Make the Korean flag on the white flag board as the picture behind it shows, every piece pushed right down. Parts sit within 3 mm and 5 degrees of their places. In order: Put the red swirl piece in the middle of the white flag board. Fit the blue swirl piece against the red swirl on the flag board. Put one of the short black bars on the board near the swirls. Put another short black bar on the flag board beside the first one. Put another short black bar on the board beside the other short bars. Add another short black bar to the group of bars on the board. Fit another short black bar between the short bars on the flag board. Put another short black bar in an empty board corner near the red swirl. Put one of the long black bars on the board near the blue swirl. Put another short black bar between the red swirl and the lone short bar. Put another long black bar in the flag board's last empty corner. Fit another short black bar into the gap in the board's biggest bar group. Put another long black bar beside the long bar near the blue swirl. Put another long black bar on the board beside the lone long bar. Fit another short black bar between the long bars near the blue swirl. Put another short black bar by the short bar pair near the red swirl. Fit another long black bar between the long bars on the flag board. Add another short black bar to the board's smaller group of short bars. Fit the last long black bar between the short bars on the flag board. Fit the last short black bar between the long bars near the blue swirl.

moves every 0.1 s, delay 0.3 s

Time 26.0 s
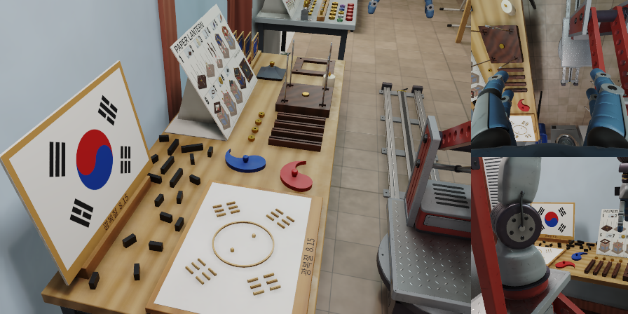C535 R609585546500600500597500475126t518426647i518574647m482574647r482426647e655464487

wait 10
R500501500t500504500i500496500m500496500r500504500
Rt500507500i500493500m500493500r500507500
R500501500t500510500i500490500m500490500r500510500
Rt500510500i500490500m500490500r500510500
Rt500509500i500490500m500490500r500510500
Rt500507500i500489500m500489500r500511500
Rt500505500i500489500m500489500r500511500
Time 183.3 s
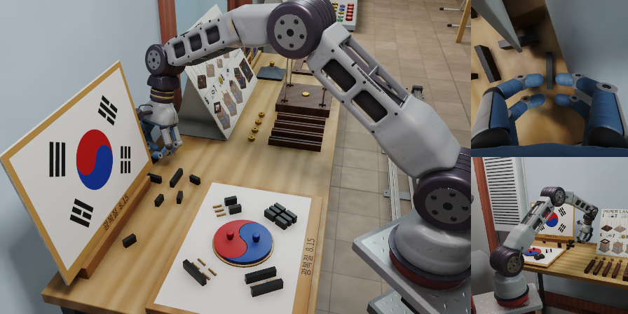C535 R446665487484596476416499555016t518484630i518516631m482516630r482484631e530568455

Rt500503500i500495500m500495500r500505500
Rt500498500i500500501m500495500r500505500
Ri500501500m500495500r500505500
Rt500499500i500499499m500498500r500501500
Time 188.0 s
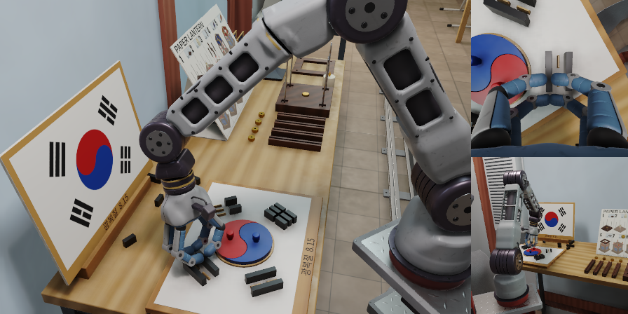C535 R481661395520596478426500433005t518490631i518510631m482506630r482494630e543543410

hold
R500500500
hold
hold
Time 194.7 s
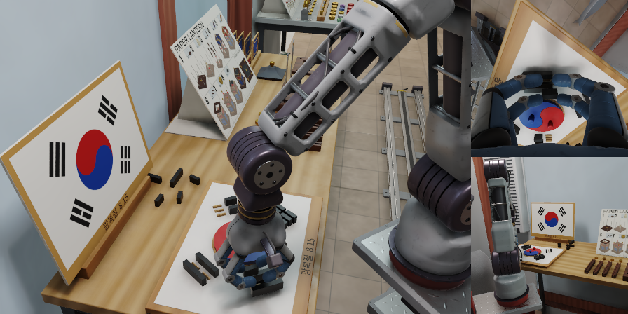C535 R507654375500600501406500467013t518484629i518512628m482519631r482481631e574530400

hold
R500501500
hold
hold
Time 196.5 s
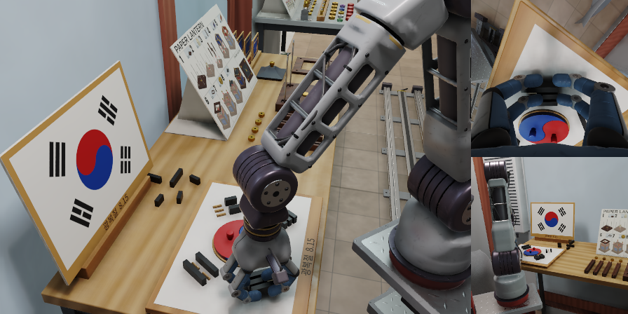C535 R509661375500600500406500467013t518484629i518512628m482519631r482481631e571531398

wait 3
R500499500t500499501i500502501m500495498r500505498
Rt500495501i500507502m500500499r500500499
R500500500t500492502i500511503m500505500r500495500
Ri500511502m500506500r500494500
Rm500506500r500494500
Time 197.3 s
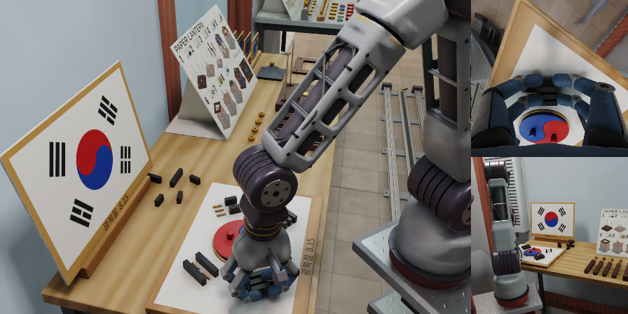C535 R509661375500600500406500467013t518484629i518512628m482519631r482481631e571531398

Rm500503500r500497500
hold
R500497500
R499492502t500504500i500498500m500498500r500502500
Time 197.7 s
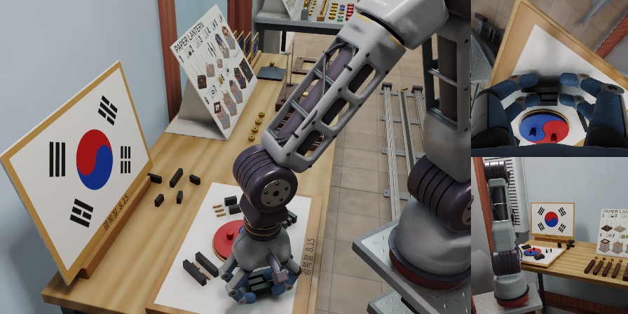C535 R509661375500600500406500467032t518476631i518523631m482524631r482476631e571531398

R493487512500501500500t500507500i500495500m500495500r500505500
R485484523500503500500i500495500
R478486533500506500500i500495500m500495500r500505500
R475491539500508500500i500495500m500495500r500505500
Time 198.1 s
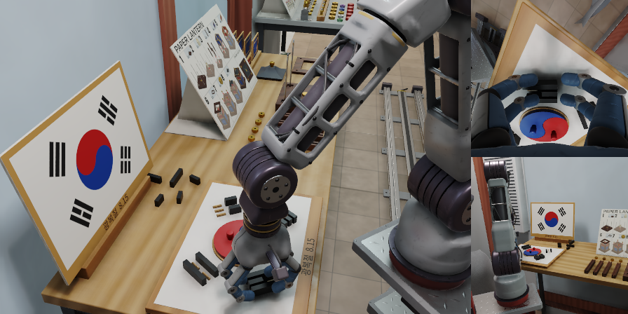C535 R508658375500600500406500467031t518477631i518524631m482524631r482476631e572530399

R473496543500509500500t500501500
R472498543500509500500t500497500i500499500m500499500r500501500
R472499544501509500500t500501499i500496498m500496498r500504498
R472500544501509501500t500500499i500499500m500499500r500501500
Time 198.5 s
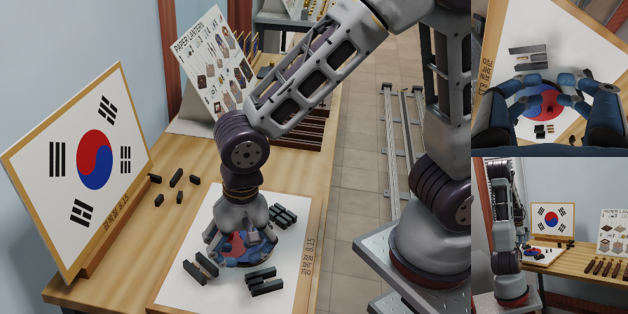C535 R499653390500600500403500476020t518483631i518518631m482518631r482482631e571530404

R473500544501509501500i500498500m500499500r500501500
R473500543501509500500t500503499i500496499m500496499r500504499
R472500543500509500500t500500501i500499500m500500501r500500501
R472502543500509500500t500501501i500501500m500501501
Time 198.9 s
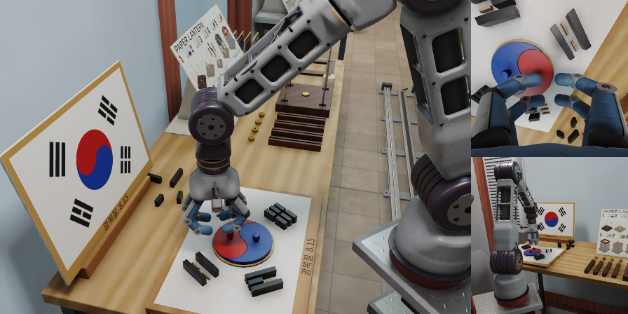C535 R487653409500600499401500489017t518483630i518515630m482515630r482485630e564533409

R473504543501509501500
R474507541501508501500
R477511535501506500500m500501500r500499500
R481516528500505500500
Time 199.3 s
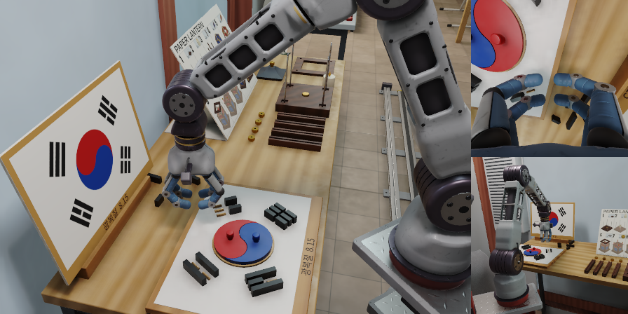C535 R475654428501600499400501503015t518483631i518514630m482515631r482485631e554537416

R488517518
R494515510
R498510503
R500505501
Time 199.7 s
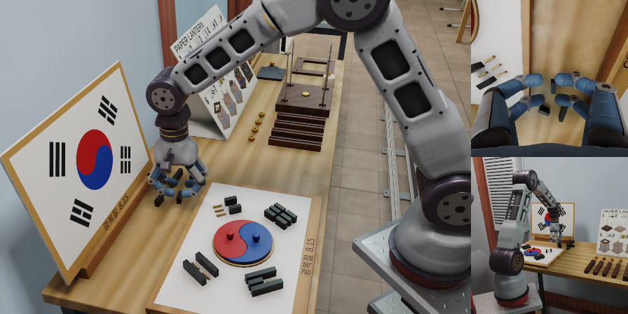C535 R466659442500600499401501512016t518484631i518515630m482516631r482484631e544544424

hold
R500501500
hold
hold
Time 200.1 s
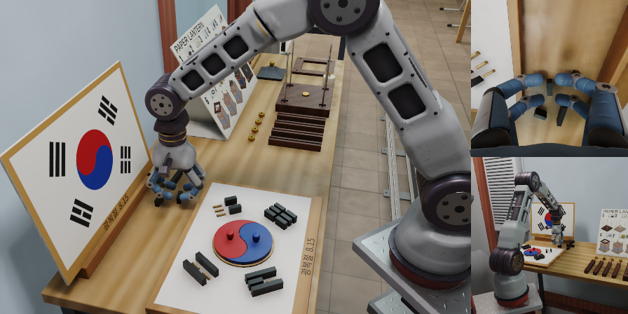C535 R465663443500600499401500512016t518484631i518515630m482516631r482484631e541546425

hold
R500503499
R500507499t500502500i500499500m500498500r500502500
R500508500t500505500i500495500m500495500r500505500
R500505500t500505500m500495500r500505500
R500502500t500504500i500495500m500495500r500505500
Rt500504500i500495500m500495500r500505500
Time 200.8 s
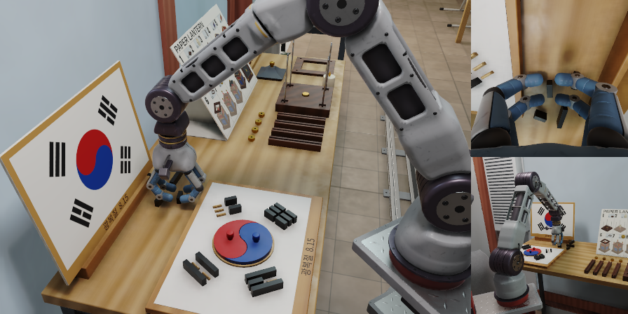C535 R465664443500600500401500512015t518484631i518515630m482516631r482484631e541547425

Ri500495500m500495500r500505500
Rt500504500i500495500m500500499r500501499
Rt500504500i500496500m500500499r500500499
Rt500504500
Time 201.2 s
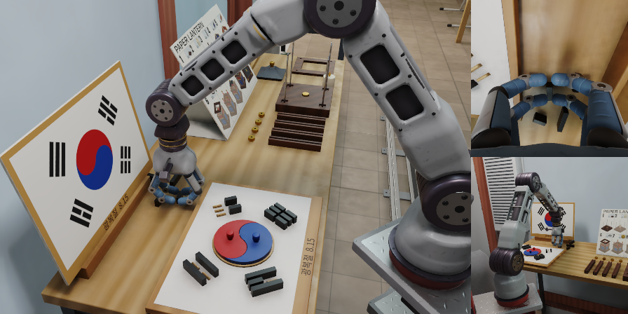C535 R465666443500600500401500512004t518490631i518510630m482511631r482489631e540547425

Rt500500498i500497498m500495498r500505498
Rt500500498
R500498500t500501498i500496497m500494498r500506498
R500496500
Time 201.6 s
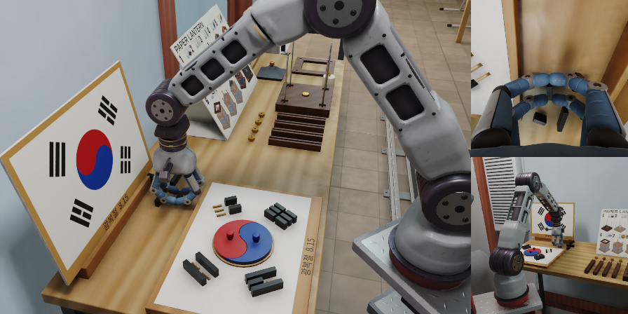C535 R465665443500600500401500512000t518494631i518507631m482511631r482490631e540547425

R501489499500503500500i500497499
R504483498500508500500
R508480494500518500500
R513481490500527500500
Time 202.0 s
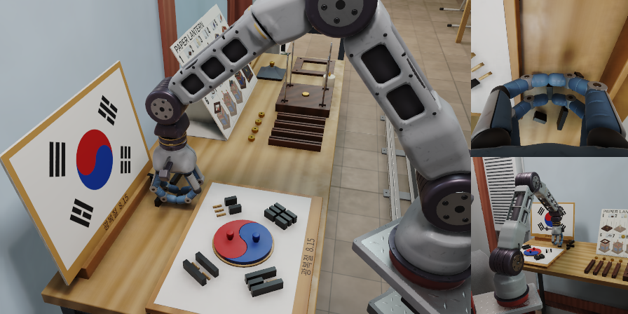C535 R465664443500600500401500512000t518493630i518505630m482510631r482490632e540547425

R518486486501531500500
R521491485500532500500
R523495484500532500500
R523498484500532499500
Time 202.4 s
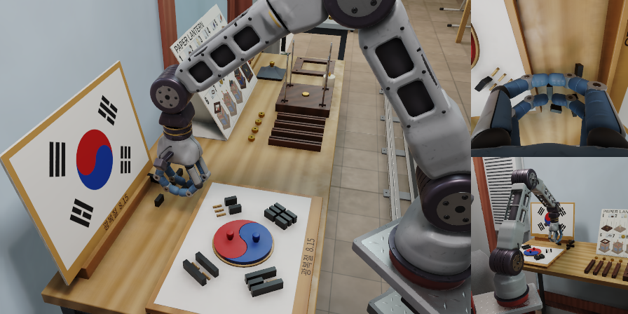C535 R470656440500600500409500541000t518493630i518505630m482510632r482490632e546542423

R523500483500532499500
R522502484500530500500
R520503486500525500500
R516505488500518500500t500501499
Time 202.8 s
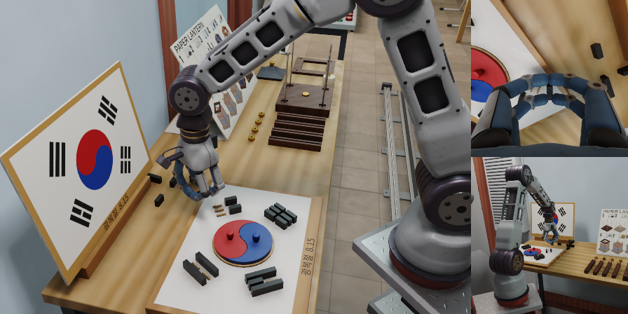C535 R479654433500600500438500578000t518493630i518505630m482510632r482490632e555537419

R511506491500510500500i500498498
R506507495
R502505499
Ri500498499
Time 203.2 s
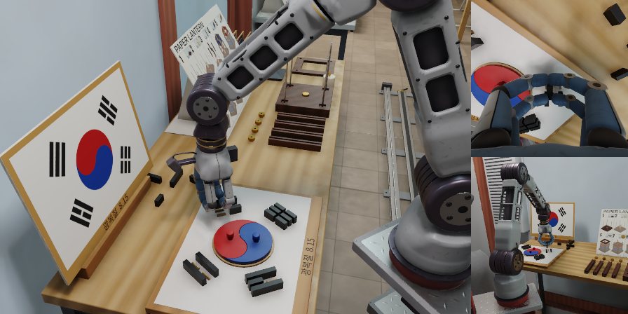C535 R487656427500600500467499594000t518492630i518505630m482510632r482490632e560534417

R500501500
hold
hold
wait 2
R500501500
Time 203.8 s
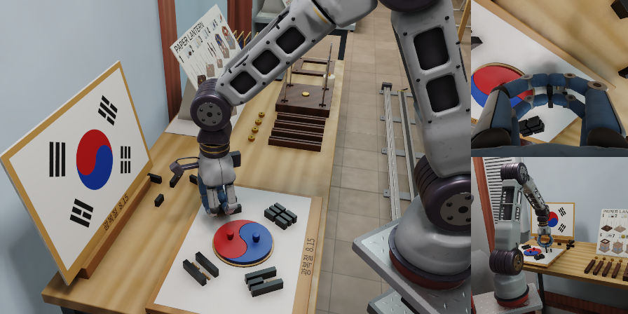C535 R488658427500600500468500595000t518492630i518505630m482510632r482490632e560534416

R499503501499499500500
R499504501
R500505500
R500505500
R500505500
R500503500t500502499i500497499
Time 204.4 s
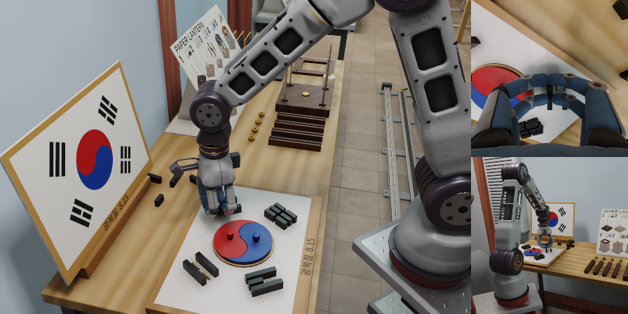C535 R488659427500600499467500594000t518492630i518505630m482510632r482490632e559535417

R500502500
hold
R500500500t500501499i500498499
hold
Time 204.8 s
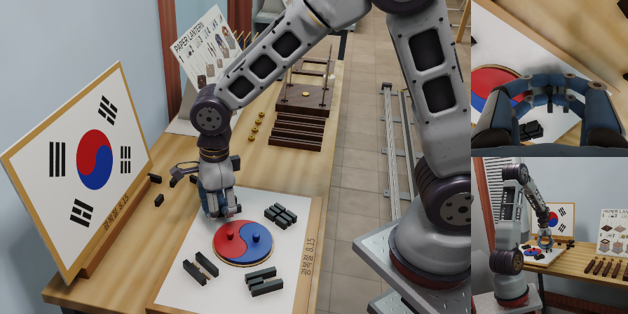C535 R488661427500600499467500594000t518492630i518505630m482510632r482490632e558535417

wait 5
R500499500t500500499i500500499m500496498r500504498
Rt500496500i500506500m500501498r500499498
R500500500t500493501i500510501m500505499r500495499
Rt500493501i500510501m500506499r500494499
hold
Ri500503500
hold
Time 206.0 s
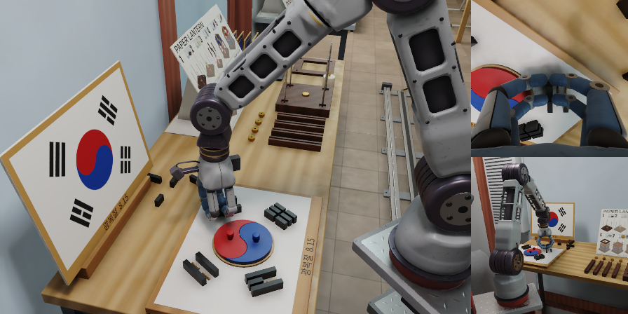C535 R488660427500600500467500594005t518489630i518510630m482511630r482489630e558535417

R499496501
R498492504501499500500
R493489515501494500500
R487488528500488500500
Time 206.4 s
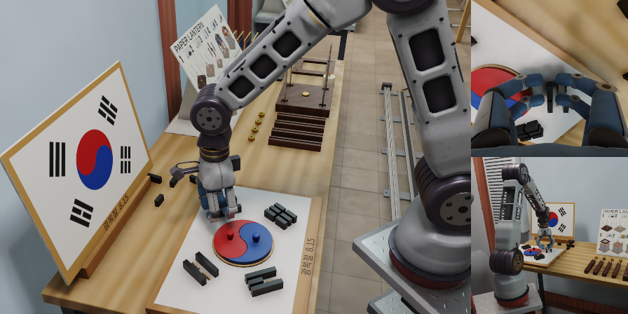C535 R488660427500600499467500594016t518484631i518516631m482516630r482484630e558535417

R481490540499480500500
R478494546500473500500
R476498549500470500500
R476499550500470500500
